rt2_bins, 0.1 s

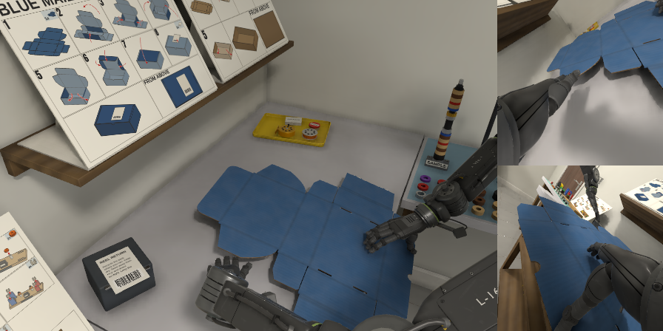R 352 -110 752, 20 25 -95, 59 74 32, 81, tips 13 -31 89, 18 110 90, 3 110 91, -11 111 88, -26 105 71. L 561 274 820, 3 -16 -99, -65 75 -14, 25, tips 49 -86 63, 22 -120 82, 4 -128 86, -15 -122 82, -33 -101 74. Base. Camera 214 721 1507, 48 -69 -54, -82 -57 0

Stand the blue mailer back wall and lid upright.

0 128 128 128 128 128 128 0 128 128 128 128 128 128 128 128 128 128 128 128 128 128 128 130 121 113 124 125 128 177 128 128 128 128 128 128 128 128 128 128 128 128 128 128 128 128 128 128
